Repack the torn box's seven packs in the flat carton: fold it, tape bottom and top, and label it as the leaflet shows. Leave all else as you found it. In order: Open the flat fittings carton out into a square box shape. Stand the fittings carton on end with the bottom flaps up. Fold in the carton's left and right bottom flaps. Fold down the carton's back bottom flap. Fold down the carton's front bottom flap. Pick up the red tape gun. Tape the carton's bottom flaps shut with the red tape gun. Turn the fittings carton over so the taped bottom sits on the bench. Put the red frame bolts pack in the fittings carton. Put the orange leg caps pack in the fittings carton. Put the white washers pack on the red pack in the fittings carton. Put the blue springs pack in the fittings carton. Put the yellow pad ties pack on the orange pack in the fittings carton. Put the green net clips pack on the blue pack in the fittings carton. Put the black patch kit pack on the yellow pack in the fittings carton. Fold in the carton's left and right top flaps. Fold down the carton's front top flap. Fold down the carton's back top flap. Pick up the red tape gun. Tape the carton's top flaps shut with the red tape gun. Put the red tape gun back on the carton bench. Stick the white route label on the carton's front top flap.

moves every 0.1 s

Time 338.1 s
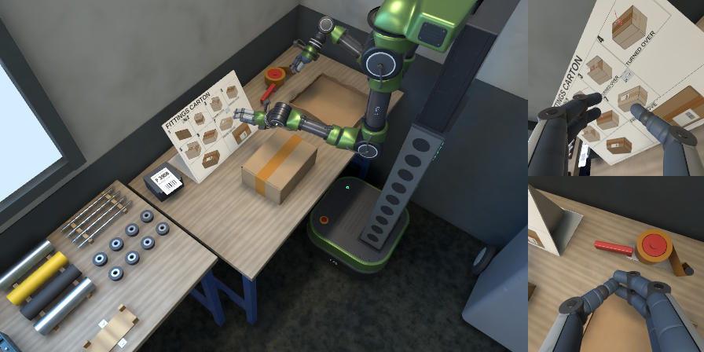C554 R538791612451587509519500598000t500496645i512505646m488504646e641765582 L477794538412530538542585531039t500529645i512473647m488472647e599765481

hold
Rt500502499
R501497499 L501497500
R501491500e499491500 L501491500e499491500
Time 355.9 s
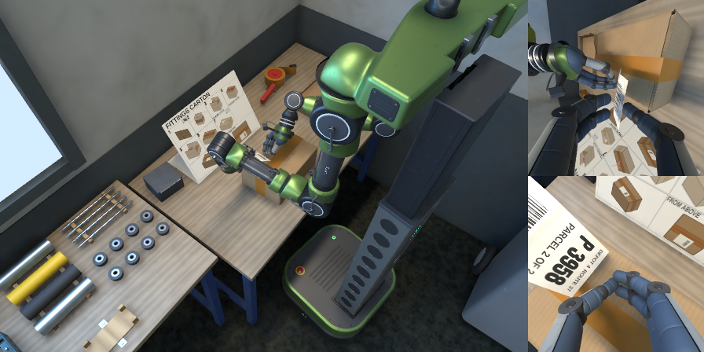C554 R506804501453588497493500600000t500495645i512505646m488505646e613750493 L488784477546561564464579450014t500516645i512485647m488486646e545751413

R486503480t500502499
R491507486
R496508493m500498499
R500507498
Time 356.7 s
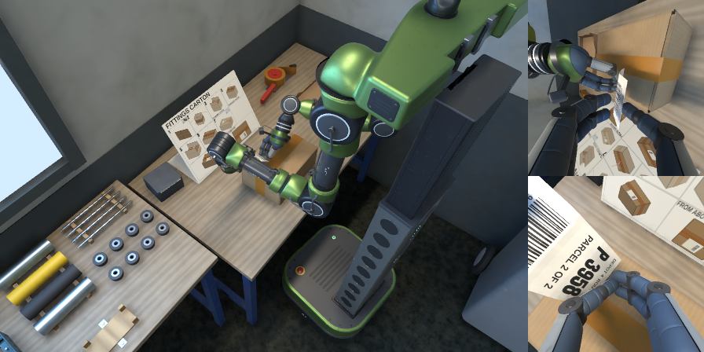C554 R503803497453588497493500600000t500495644i512505646m488504646e611750493 L488784477546561564464579450013t500516645i512485647m488486646e545751413

R519454524
R527450534
R532452541
R536455547
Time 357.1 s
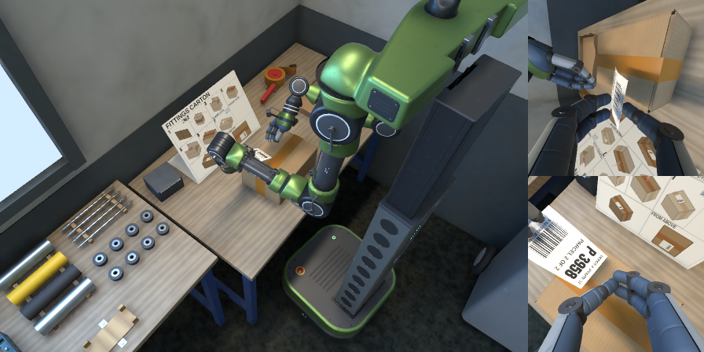C554 R511788507453588497493500600000t500495644i512505646m488504646e614750494 L488784477546561565464579450013t500516645i512485647m488486646e545751413

R532465541
R522478528
Rm500497499 Lt500501500
R504496504t500503499
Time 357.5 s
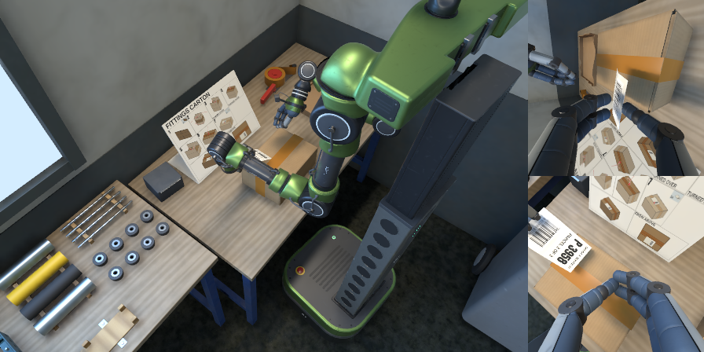C554 R517781516453588497493500600000t500495644i512505646m488504646e616750495 L488784477546561564464579450014t500516646i512485647m488486646e545751413

hold
hold
hold
hold
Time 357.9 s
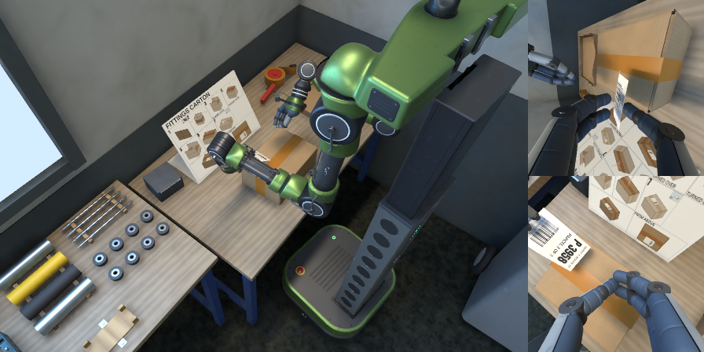C554 R517780516453588497493500600000t500496645i512505646m488504646e616750495 L488784477546561565464579450014t500517646i512485647m488486646e545751413

R514506509500503500500t500502500i500500499 L503499490t500504500i500496500m500495501
R527512518500505500500t500493501i500508501m500506501 L504499481t500514500i500487500m500487501
R539518525500507500500t500478502i500522502m500522502 L505499473t500525499i500480500m500479501
R543519527500508500500t500468501i500528501m500527501 L507499470t500526498i500481500m500481500
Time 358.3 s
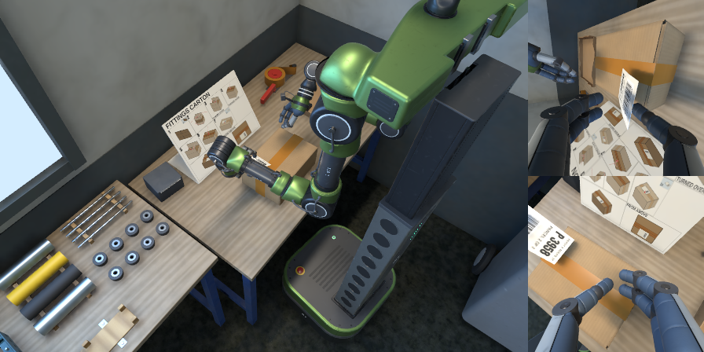C554 R523783521453588498497500600007t500488646i512513647m488511647e620751493 L488784473546561565464579450039t500530646i512474647m488474647e547751412

R544520528500508500500t500473500i500525500m500524500 L507500469t500521497
R544520529500508500500i500515499m500517499 L506500469
R543520529501508500500t500494499m500510499 L505500472t500505499
R543520529501508500500 L504500477t500500501
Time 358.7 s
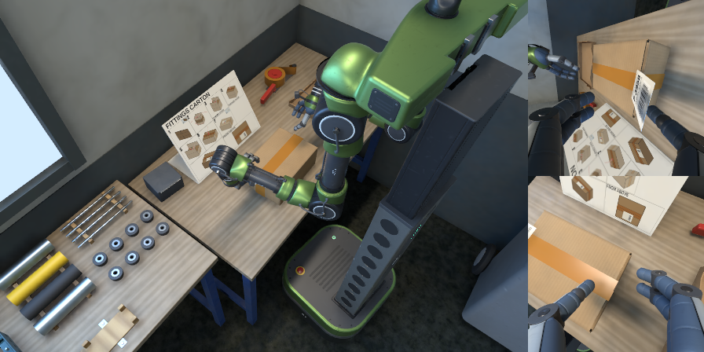C554 R538790531453588503507501600058t500461646i512537647m488537647e627751488 L490784463546561565464579450071t500550643i512462647m488462647e552751410

R543520528501508500500 L503500485t500497501
R544520528500508499500 Lt500494502
R544519528500508499500 Lt500493501
R542519527500508499500 L501499499t500493501
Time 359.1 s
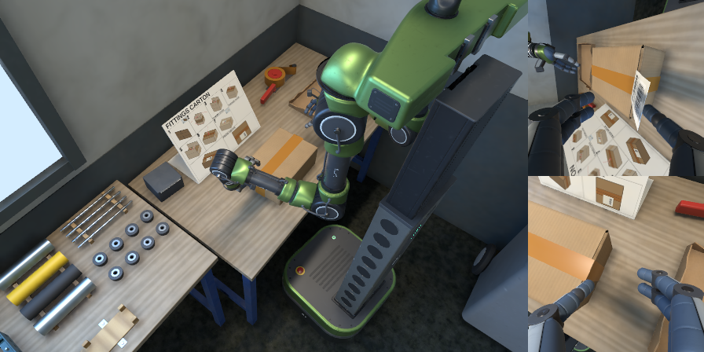C554 R552797540453588507515501599059t500461646i512538647m488538647e630751484 L491784460546561565464579450065t500544645i512462647m488462647e553751410

R530514520 Lt500494501
Lt500495501
hold
R503500500 Lt500498500
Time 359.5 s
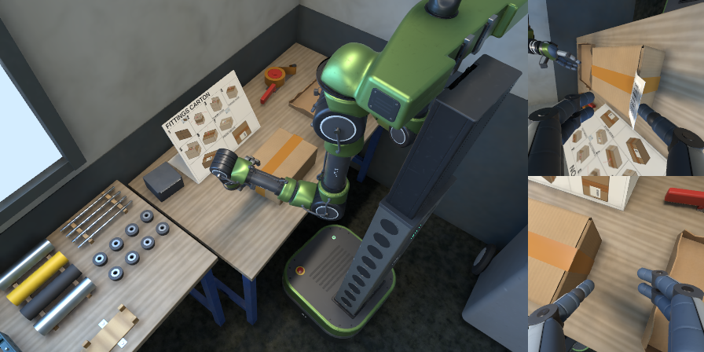C554 R557800545454588509519500598059t500461646i512538647m488538647e630751483 L491784460546561564464579450059t500538646i512462647m488462647e553751410

hold
hold
hold
hold
R490497493500498500500t500505500i500495500m500495500 L505500509505500496500t500495500i500505500m500505500
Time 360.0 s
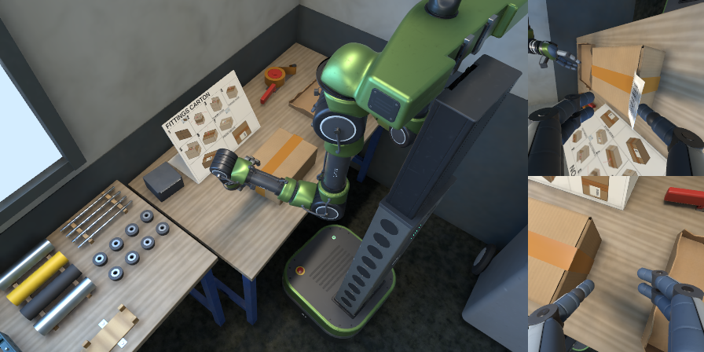C554 R557799545454588509519500598059t500461646i512538647m488538647e630751482 L491784460546561564464579450059t500538646i512462647m488462647e553751410

R480494487500497500500 L509501519510500492500
R472492481500495500500t500505500i500495500m500495500 L512502528514500489500t500495500i500505500m500505500
R469490479500494501500t500505500i500495500m500495500 L513503531516501489500t500502500i500505500m500505500
R468490479500494501500t500505500i500494500m500495500 L513504532516501489500t500503500i500506500m500506500
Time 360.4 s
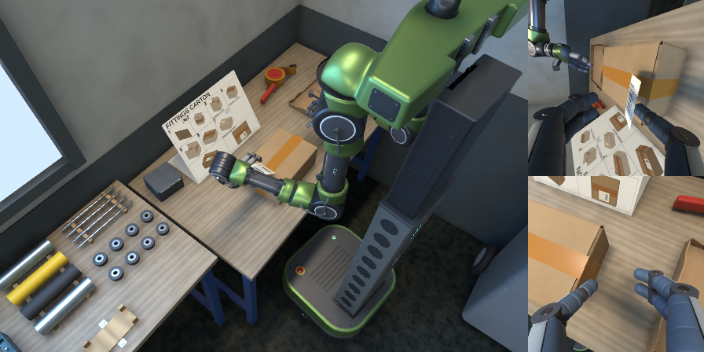C554 R550798540454589507515500599048t500467646i512532647m488532647e629751484 L494784467551549571472587460049t500533646i512468647m488467647e552751410

R468490479500493501500t500505500i500494500m500495500 L514505533516501489500i500506500m500506500
R468490479500494500500t500505500i500494500m500495500 L514505533515500489500i500506500m500506500
R468490478500494500500t500505500i500494500m500494500 L513506533514500490500i500506500m500506500
R468490478500494500500t500505500i500494500m500494500 L512506532513500491500i500506500m500506500
